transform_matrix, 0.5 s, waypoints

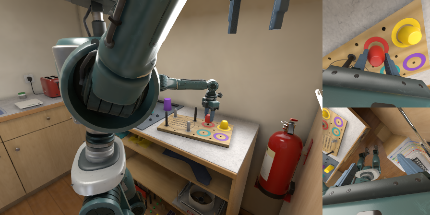R 360 -209 1374, 0 0 -100, 0 -100 0, 110. L 588 246 906, 0 0 -100, 6 -100 0, 43. Base. Camera 53 -533 1341, 26 89 -37, 96 -29 -2
right matrix: 1.000 0.000 0.000 0.360 0.000 -1.000 0.001 -0.209 0.000 -0.001 -1.000 1.374; gripper: 0.110
left matrix: 0.998 0.058 0.000 0.588 0.058 -0.998 -0.002 0.246 0.000 0.002 -1.000 0.906; gripper: 0.043
base: 0.000 0.000 0.000

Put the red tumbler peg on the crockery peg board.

left matrix: 0.972 0.235 -0.002 0.588 0.235 -0.972 -0.002 0.246 -0.002 0.002 -1.000 0.894; gripper: 0.033
